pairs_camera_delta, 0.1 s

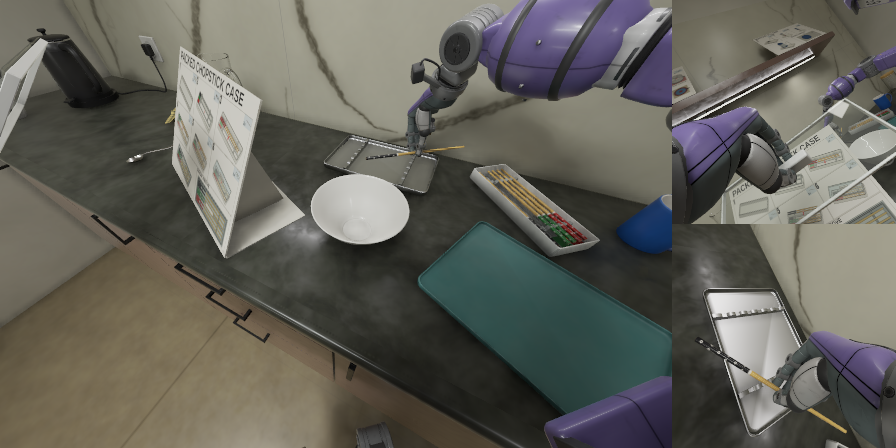R 196 -180 541, 8 83 56, -14 -54 83, 1, tips 15 38 124, 24 54 126, 6 54 125, -10 42 56. L -379 -156 235, 53 22 82, -62 76 20, 7, tips 16 -33 124, 21 -55 125, 4 -55 124, -12 -53 121. Base. Head -14 49. Camera 555, 0 -66 -75

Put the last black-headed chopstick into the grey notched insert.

R: position x=+36 y=+13 z=-18 rotation rx=-6.0 ry=-10.0 rz=-15.2 grip=-1 thumb thumb_x=+1 thumb_y=+12 thumb_z=-4 index index_x=-2 index_y=-6 index_z=-2 middle middle_x=+0 middle_y=-6 middle_z=-3 ring ring_x=+0 ring_y=+0 ring_z=+0 | L: position x=+0 y=+0 z=+0 grip=-7 thumb thumb_x=+0 thumb_y=-16 thumb_z=-5 index index_x=-1 index_y=+10 index_z=-4 middle middle_x=+0 middle_y=+3 middle_z=-1 ring ring_x=+0 ring_y=+1 ring_z=-1 | base forward=+0 left=+0 turn_left=+0.0 | head pan=+0.1 tilt=+0.0
